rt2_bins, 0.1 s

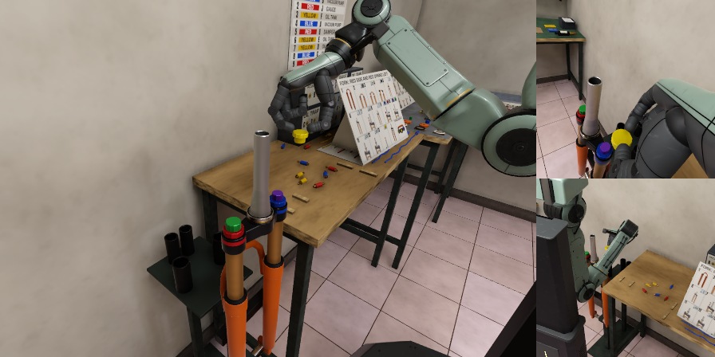R 464 30 431, -12 34 -93, 92 40 2, 12, tips 22 34 129, 24 76 131, 8 54 76, -13 51 67. Base. Camera 300 551 622, 35 -80 -48, -91 -42 3

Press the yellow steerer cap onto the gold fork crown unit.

0 132 142 140 128 128 128 255 128 128 128 128 128 128 128 128 128 128 128 128 128 128 128
